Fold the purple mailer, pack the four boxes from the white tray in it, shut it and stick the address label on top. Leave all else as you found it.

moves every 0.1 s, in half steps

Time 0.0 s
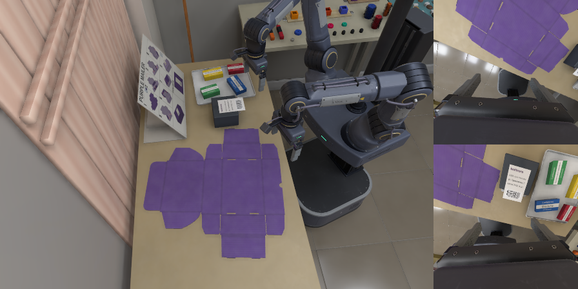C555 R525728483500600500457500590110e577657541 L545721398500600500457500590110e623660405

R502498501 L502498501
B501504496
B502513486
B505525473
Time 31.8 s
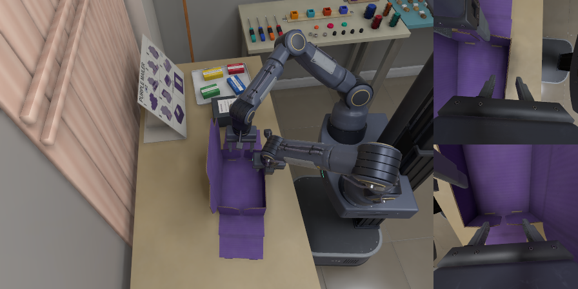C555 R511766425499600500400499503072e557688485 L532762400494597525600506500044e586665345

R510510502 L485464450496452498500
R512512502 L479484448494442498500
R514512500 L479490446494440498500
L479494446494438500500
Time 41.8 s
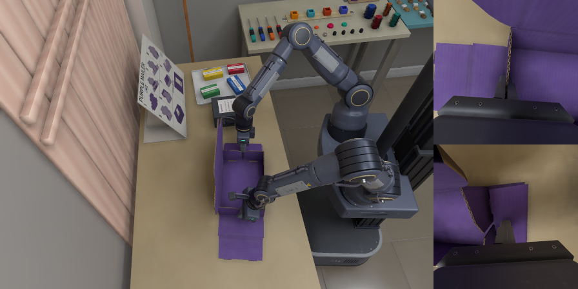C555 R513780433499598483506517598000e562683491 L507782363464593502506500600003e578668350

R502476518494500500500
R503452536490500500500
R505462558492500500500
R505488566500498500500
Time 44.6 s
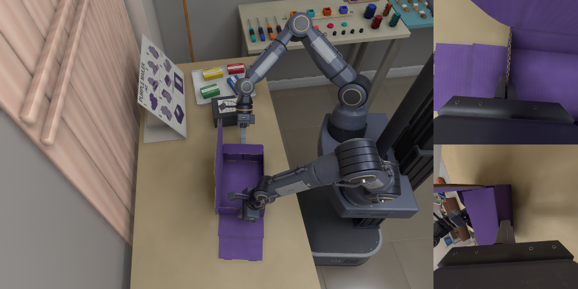C555 R513768432496572431504570572000e570694520 L507782363464593503506500600003e577668350

R500488496496500500540
R500486494498500500540
R502486490498500500540
R502484486498500500527
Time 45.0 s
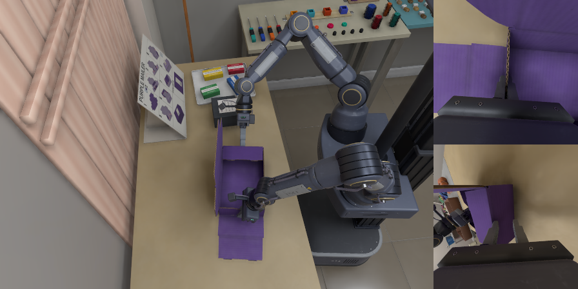C555 R513766430496571429504571570039e570694519 L507782363464593504506498600003e578668347

R502484482
R500490476500500500500
R499494468
R499498468504500500500
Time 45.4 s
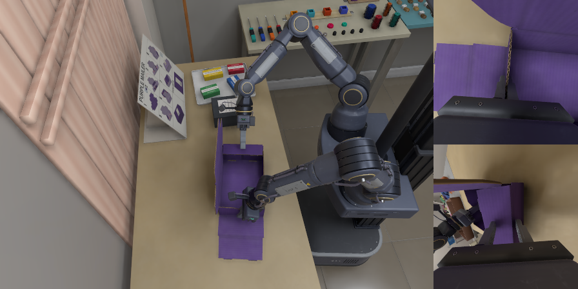C555 R513764425496571429504571571044e568692517 L507782363463593502505500600003e577668350

R500500470510500500500e486490470
R500504476522500500500
R500508482532500497500
R500508488538500497500
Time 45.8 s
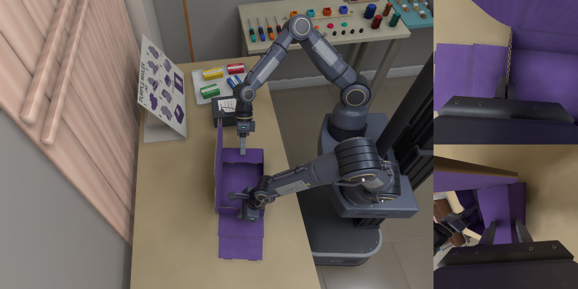C555 R512765421497582443505557582044e566687507 L507782363463593502505500600003e577668350

R500510492538500499500
R500514496540500499500
R500518498540500497500
R502520498542500497500
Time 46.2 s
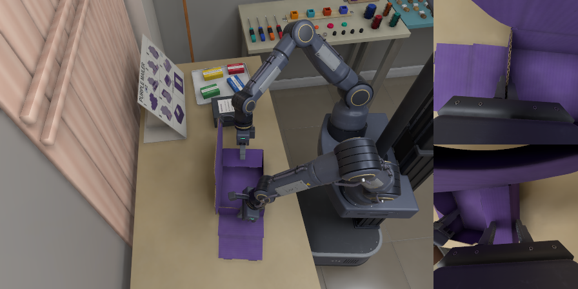C555 R512768420499595469506531595043e564681491 L507782363463593502505500600003e577668351

R502522498540500497500
R502524498538500497500
R500522500534500499500
R498520500526500508500
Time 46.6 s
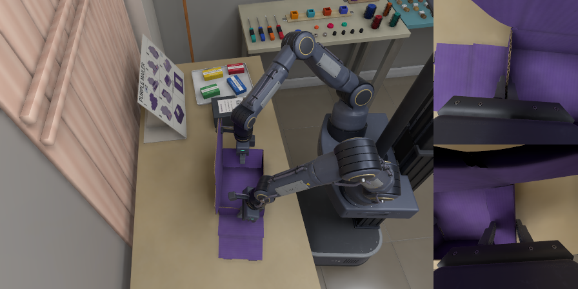C555 R512772420499600495506505600044e561681475 L507782363463593502505500600003e577668351

R494520502516502516500
R490520504508502526500
R486520508503500534500
R484518512503500538500e526476492
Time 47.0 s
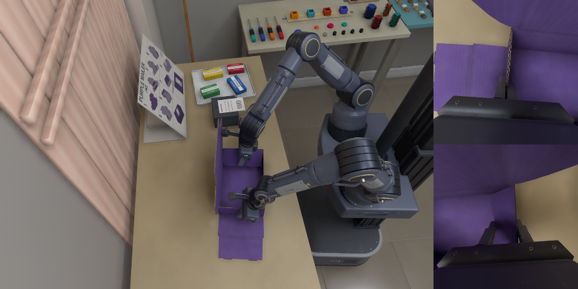C555 R510777421479598501506500600044e564678470 L507782363463593502505500600003e577668351

R484516520503500538500e528474486
R484510530503500538500e534470477
R487504536503500536500e536470473
R493502546502500522500e528478492
